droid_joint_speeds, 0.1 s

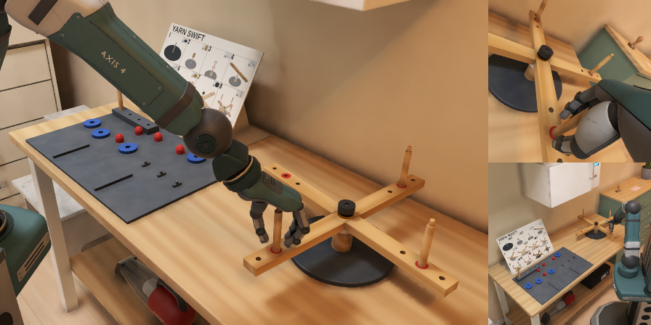R joints 85 17 118 8 4, 125 -522 120, 4 1 -100, 4 -100 0, 26, tips 15 26 125, 24 68 126, 7 67 125. Torso joints 474. Base. Camera -559 -531 655, 87 9 -49, 11 -99 1

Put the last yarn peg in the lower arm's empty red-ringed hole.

[0.00, -0.04, -0.01, 0.05, 0.00, 0.73, 0.000, 0.000, 0.000, 0.000, 0.000, 0.000, 0.000, 0.000, 0.000, 0.000, 0.000, 0.000, 0.00]
